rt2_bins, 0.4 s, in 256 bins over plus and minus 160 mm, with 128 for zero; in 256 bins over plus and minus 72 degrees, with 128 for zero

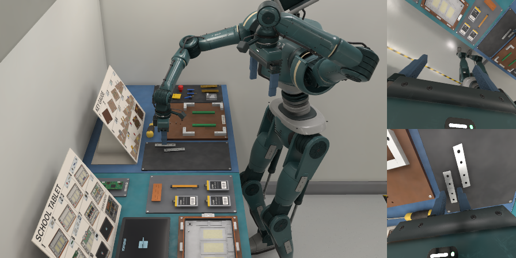R 522 -144 36, 0 0 -100, 33 94 0, 28. L 359 379 521, 0 0 -100, 0 -100 0, 110. Base. Camera 960 1428 1109, -29 -80 -53, -94 34 0

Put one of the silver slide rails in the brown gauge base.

0 127 128 112 128 128 127 191 128 128 128 128 128 128 0 128 128 128
